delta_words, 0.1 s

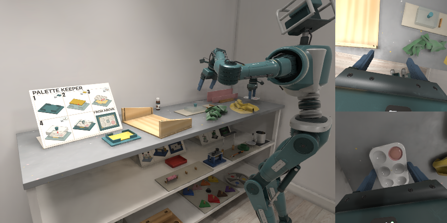R 752 386 1843, 2 100 0, -66 1 -75, 85. L 225 202 1238, -25 91 34, 81 0 58, 90. Base. Camera 447, 0 27 96, 100 0 0

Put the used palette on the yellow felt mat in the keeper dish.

R left 18 up 44 near 16 tipaway 0 close 6 L right 0 B500500500
